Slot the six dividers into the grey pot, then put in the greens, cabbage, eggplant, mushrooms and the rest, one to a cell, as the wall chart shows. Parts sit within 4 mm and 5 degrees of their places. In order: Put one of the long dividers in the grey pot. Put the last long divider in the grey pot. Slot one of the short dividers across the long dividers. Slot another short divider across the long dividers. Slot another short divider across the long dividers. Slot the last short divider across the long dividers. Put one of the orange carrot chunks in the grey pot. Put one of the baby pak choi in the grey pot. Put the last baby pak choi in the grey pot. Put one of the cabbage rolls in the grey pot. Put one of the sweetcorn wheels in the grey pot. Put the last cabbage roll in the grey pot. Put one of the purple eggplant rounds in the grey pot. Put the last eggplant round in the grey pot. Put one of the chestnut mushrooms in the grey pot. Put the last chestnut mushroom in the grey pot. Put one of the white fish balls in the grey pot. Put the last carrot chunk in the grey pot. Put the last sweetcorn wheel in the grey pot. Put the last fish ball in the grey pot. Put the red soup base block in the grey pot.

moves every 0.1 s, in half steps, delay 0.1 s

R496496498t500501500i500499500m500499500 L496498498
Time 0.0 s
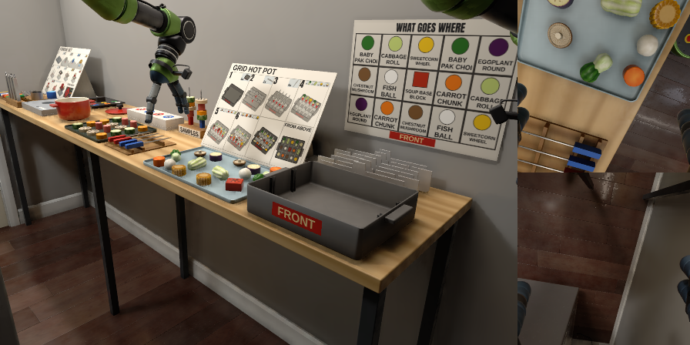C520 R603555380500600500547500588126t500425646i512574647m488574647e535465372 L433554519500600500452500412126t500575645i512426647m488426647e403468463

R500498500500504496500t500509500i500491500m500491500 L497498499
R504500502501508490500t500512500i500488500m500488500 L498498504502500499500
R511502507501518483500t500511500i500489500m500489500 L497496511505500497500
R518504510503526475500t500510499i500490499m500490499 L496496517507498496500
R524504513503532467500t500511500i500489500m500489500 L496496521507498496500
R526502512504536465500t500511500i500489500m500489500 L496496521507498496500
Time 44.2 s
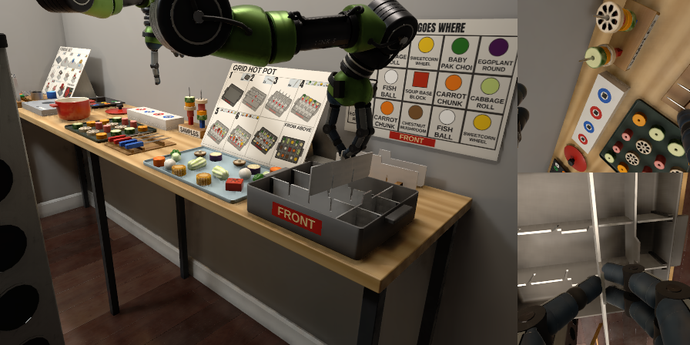C520 R541552428502599487572489432000t500491644i512507646m488506646e472494392 L421527586517584552464554424126t500575645i512426647m488426647e384477491

R501500497
R502504496498500501500
R503514498
R504520500497498502500
R504520502
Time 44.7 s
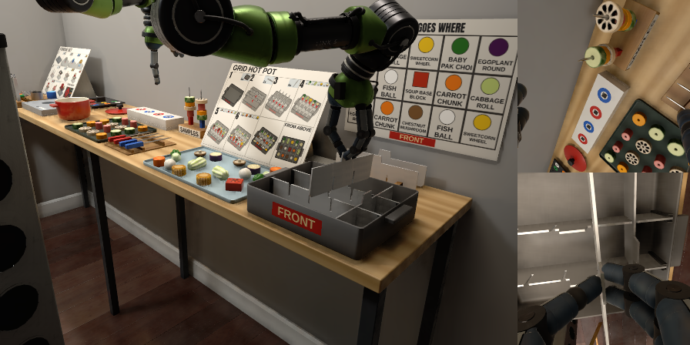C520 R542554428502599486572489432000t500491644i512507646m488506646e473494392 L421527586517584552464554424126t500575645i512426647m488426647e384477490

R505514504500500500500
R501512502503500498500
R497514499506500494500
R495518496506500494500
R494524494506500494500
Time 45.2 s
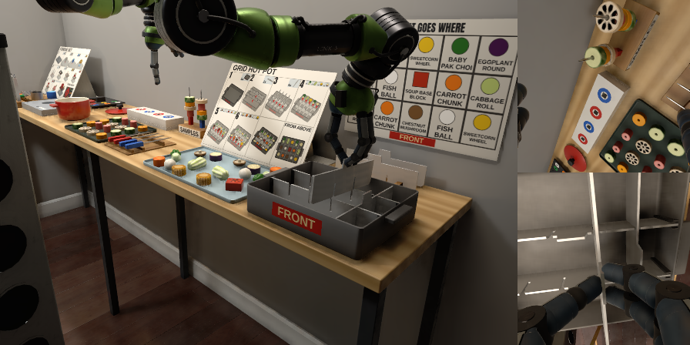C520 R543557429503599487573489432000t500491644i512507646m488506646e474494392 L421527586517584552464554424126t500575645i512426647m488426647e384477490

R493528493506500494500
R492532491507500493500
R490536492507500493500
R491538494506500494500
R495540496
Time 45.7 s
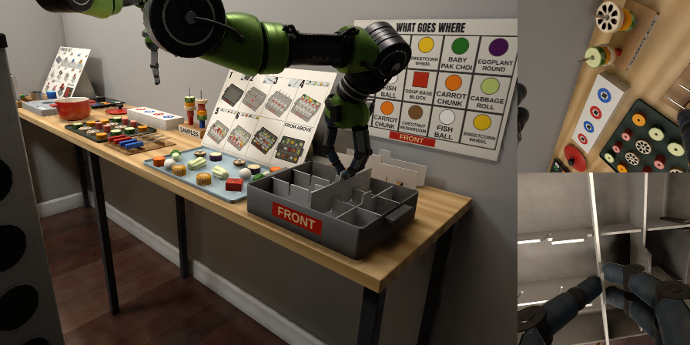C520 R542564428507599492572489432000t500491644i512507646m488506646e470494391 L421527586517584552464554424126t500575645i512426647m488426647e384477490

R496538498
R499532498
R499524498
R499514498
hold
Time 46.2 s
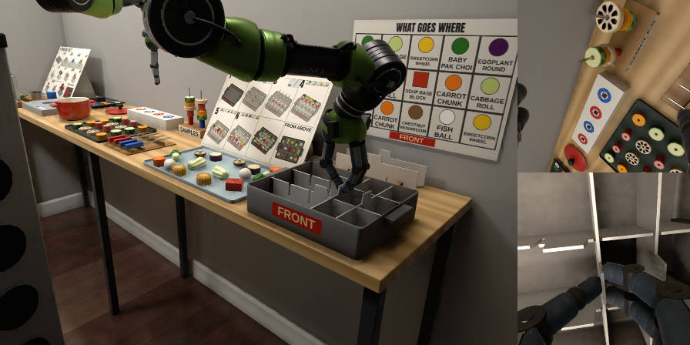C520 R541570427508599493572489432000t500491644i512507646m488506646e470494391 L421527586517584552464554424126t500575645i512426647m488426647e384477490

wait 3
R499502498t500508497i500493497m500494498
Rt500503499i500498499m500498499
Rt500499500i500501500m500501500
Rt500498500i500502500m500502500
Rt500496500i500503500m500503500
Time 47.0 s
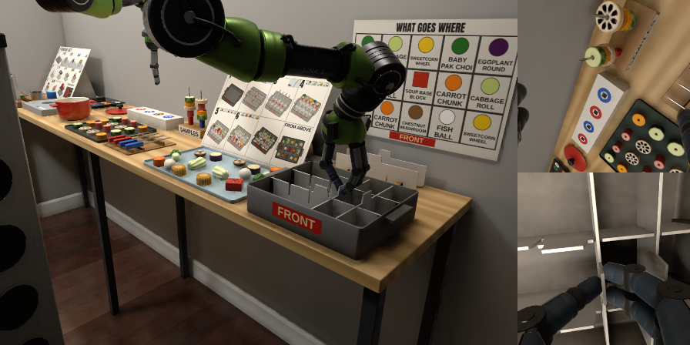C520 R541571427508599493572489431000t500491645i512508646m488507646e470494391 L421527586517584552464554424126t500575645i512426647m488426647e384477491

Rt500496500i500504500m500504500
hold
Ri500504500m500504500
Rm500503500
Rt500499501
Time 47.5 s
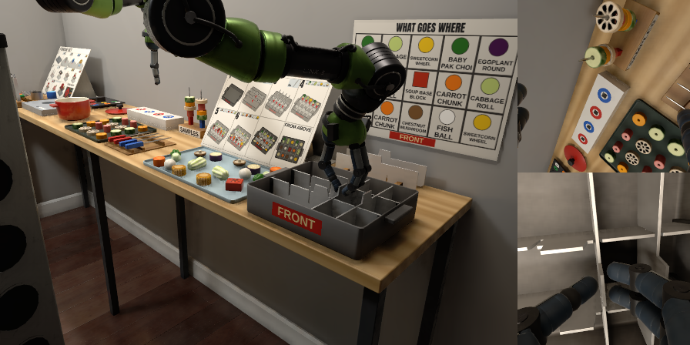C520 R541571427508599493572489431009t500486645i512512646m488512646e470494391 L421527586517584552464554424126t500575645i512426647m488426647e384477490

hold
Rm500501500
Rt500499500
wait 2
R497470499
R499444503500504500500
R509432518502516499500t500504499i500498499m500498499
R518442533502530499500t500502500i500499500m500498500
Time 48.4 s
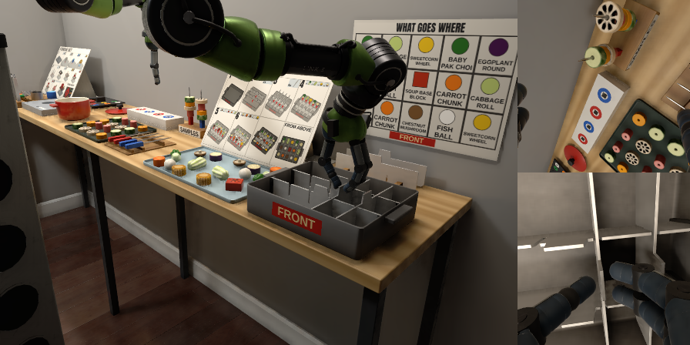C520 R541568428508599493572489431013t500484645i512514646m488514646e470494390 L421527586517584552464554424126t500575645i512426647m488426647e384477490

R528464546503540501500t500504498i500497499m500497499
R532480553503546501500t500507497i500494498m500494498
R534492555503548501500t500501500i500500501m500499500
R535496556502548499500t500503499i500498499m500498499
R535498556502550499500t500495502i500503501m500503501
